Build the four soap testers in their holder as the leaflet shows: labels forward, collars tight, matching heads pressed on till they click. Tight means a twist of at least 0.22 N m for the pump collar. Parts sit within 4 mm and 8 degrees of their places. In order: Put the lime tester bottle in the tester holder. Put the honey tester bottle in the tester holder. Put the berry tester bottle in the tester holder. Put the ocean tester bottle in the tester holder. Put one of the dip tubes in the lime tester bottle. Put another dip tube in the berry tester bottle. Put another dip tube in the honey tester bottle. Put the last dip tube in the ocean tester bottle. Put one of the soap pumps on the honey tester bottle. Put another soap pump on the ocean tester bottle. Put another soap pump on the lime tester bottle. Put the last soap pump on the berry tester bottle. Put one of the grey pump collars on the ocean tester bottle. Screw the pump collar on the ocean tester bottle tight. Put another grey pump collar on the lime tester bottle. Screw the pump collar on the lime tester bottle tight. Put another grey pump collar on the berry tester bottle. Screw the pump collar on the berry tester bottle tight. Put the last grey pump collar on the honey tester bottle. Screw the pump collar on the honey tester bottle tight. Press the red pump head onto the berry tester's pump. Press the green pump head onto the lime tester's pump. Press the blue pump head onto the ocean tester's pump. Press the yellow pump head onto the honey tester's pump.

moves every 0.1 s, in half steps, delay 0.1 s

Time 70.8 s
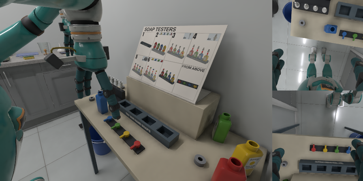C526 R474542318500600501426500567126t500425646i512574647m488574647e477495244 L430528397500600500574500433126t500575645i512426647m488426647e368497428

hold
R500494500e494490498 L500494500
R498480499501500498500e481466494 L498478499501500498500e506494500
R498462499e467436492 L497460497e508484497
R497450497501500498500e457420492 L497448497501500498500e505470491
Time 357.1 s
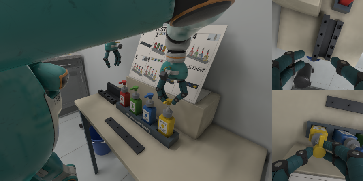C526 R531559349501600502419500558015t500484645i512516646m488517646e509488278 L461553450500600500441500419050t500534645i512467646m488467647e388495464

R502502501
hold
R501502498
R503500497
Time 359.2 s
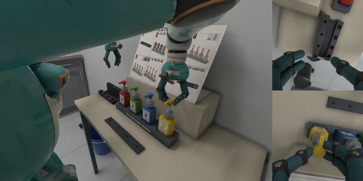C526 R531559348501600502419500558015t500484645i512516646m488517646e509488277 L461553450500600500441500419050t500534645i512467646m488467647e388495464

R500508500
R501508498
R501508496
R500504497
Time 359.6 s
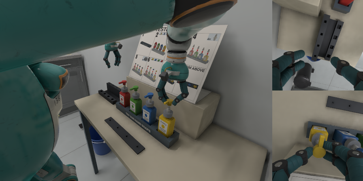C526 R531559349501600502419500558015t500484645i512516645m488517646e509488277 L461553450500600500441500419050t500534645i512467646m488467647e388495464

hold
R500508500
hold
R501508498
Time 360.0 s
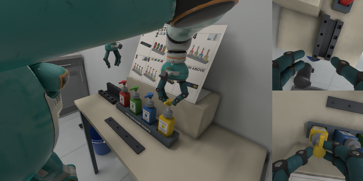C526 R531559349501600502419500558015t500484645i512516645m488517646e509488277 L461553450500600500441500419050t500534645i512467646m488467647e388495464

R501510498
R500508497
R498506496
R500506497
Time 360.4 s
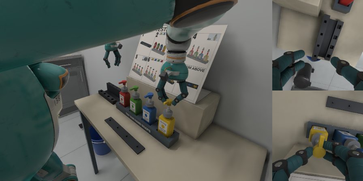C526 R531559349501600502419500558015t500484645i512515645m488517646e509488277 L461553450500600500441500419050t500534645i512467646m488467647e388495464

hold
R501508498
hold
R500508497
R497506497
R496504499
hold
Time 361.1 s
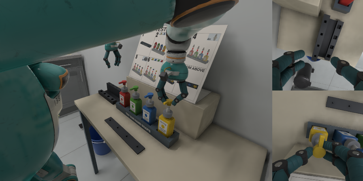C526 R531559349501600502419500558015t500484645i512515645m488516646e509488277 L461553450500600500441500419050t500534645i512467646m488467647e388495464

R499502502
R497502503
R499502504t500523489i500479490m500482493
R499500504
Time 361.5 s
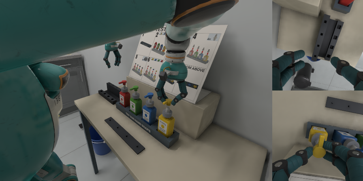C526 R530559349501600502419500558015t500484645i512515645m488516646e509488277 L461553450500600500441500419050t500534645i512467646m488467647e388495464

R499502504
R500504503
R501506498
R501508498
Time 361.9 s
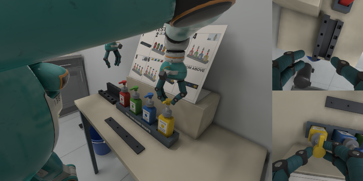C526 R530559350501600502419500558015t500484645i512515645m488517646e509488278 L461553450500600500441500419050t500534645i512467646m488467647e388495464

hold
R498508499
R499506502
R500504503
R502504501
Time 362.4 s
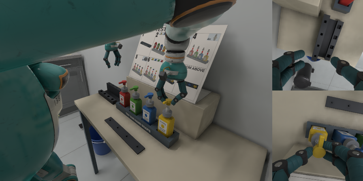C526 R530559349501600502419500558015t500484645i512515645m488516646e509488278 L461553450500600500441500419050t500534645i512467646m488467647e388495464

R503502503
hold
R502502501
R503500503
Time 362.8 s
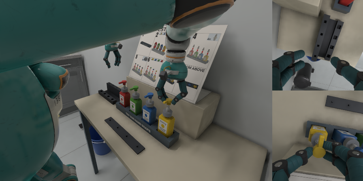C526 R531559350501600502419500558015t500484645i512515645m488516646e509488278 L461553450500600500441500419050t500534645i512467646m488467647e388495464

hold
R500504500
R498506499
R500508500
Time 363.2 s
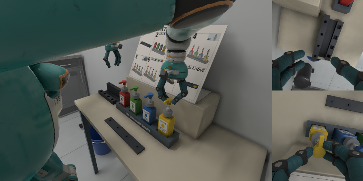C526 R531559350501600502419500558015t500484645i512515645m488516646e509488278 L461553450500600500441500419050t500534645i512467646m488467647e388495464

R500508500
hold
R501506498
R503504500
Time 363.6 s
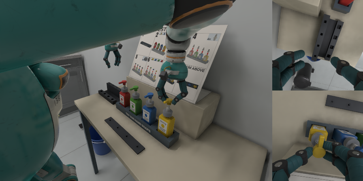C526 R531559350501600502419500558015t500484645i512515645m488516646e509488278 L461553450500600500441500419050t500534645i512467646m488467647e388495464

R503504500
R503502500
R504502498
hold
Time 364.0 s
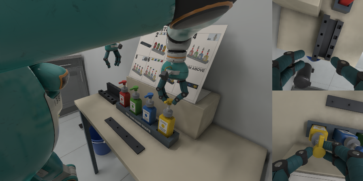C526 R531559350501600502419500558015t500484645i512515645m488516646e509488278 L461553450500600500441500419050t500534645i512467646m488467647e388495464

R501500498
R503500497
R503502497
R501506498
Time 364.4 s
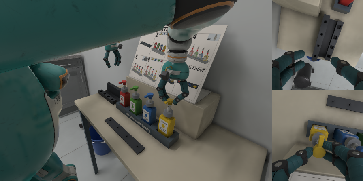C526 R532559349501600502419500558015t500484645i512515645m488516646e509488278 L461553450500600500441500419050t500534645i512467646m488467647e388495464

R500508500
hold
R500508500
R500506497
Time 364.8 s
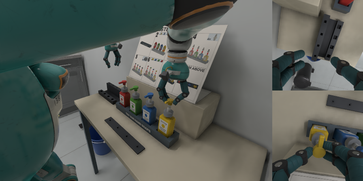C526 R532559349501600502419500558015t500484645i512515645m488516646e509488278 L461553450500600500441500419050t500534645i512467646m488467647e388495464

R502504494
hold
R503504497
R500502497
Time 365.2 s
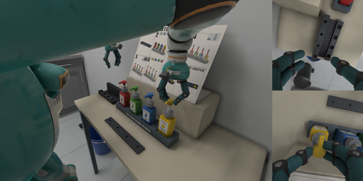C526 R532559349501600502419500558015t500484645i512515645m488516646e509488277 L461553450500600500441500419050t500534645i512467646m488467647e388495464

hold
R501500496
R498500496
R498504499
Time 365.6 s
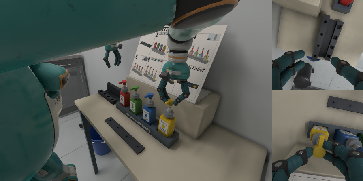C526 R532558348501600502419500558015t500484645i512515645m488516646e509488277 L461553450500600500441500419050t500534645i512467646m488467647e388495464

R500506503
R502506501
R500508500
hold
R501506496
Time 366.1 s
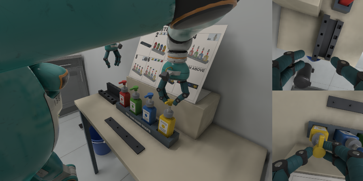C526 R532559349501600502419500558015t500484645i512515645m488516646e509488277 L461553450500600500441500419050t500534645i512467646m488467647e388495464

R500504494
hold
hold
R498502499
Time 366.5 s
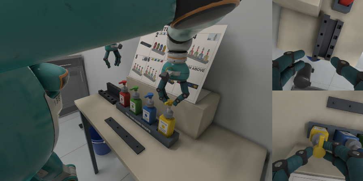C526 R531559348501600502419500558015t500484645i512515645m488516646e509488276 L461553450500600500441500419050t500534645i512467646m488467647e388495464

hold
R497500500
R496500499
R497504500
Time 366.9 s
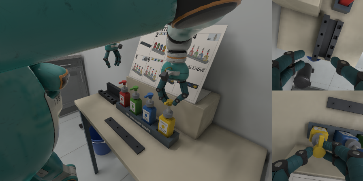C526 R531559348501600502419500558015t500484645i512515645m488516646e509488276 L461553450500600500441500419050t500534645i512467646m488467647e388495464

hold
R500506500
R500508500
R501508498
R501508498
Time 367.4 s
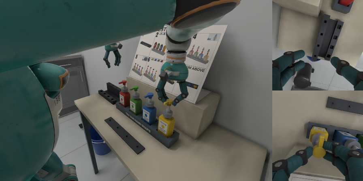C526 R531559348501600502419500558015t500484645i512515645m488517646e509488276 L461553450500600500441500419050t500534645i512467646m488467647e388495464

R500510497
hold
R500506500
R500506500
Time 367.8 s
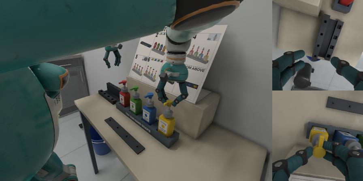C526 R531559348501600502419500558015t500484645i512515645m488516646e509489276 L461553450500600500441500419050t500534645i512467646m488467647e388495464

R500508500
R501510498
R501512498
R501514498
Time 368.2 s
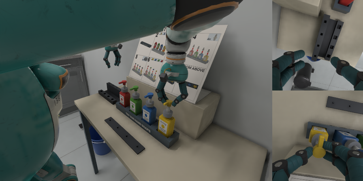C526 R531560348501600502419500558015t500484645i512515645m488516646e509489277 L461553450500600500441500419050t500534645i512467646m488467647e388495464

R501516498
R501516498
R501516498502500501500
R501514498
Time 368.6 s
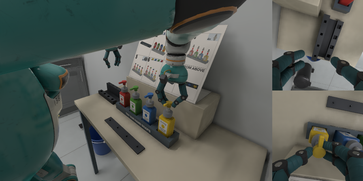C526 R531561348501600502419500558015t500484645i512515645m488516646e509489277 L461553450500600500441500419050t500534645i512467646m488467647e388495464

R500516497
R500518500 L502500501
hold
R501520498
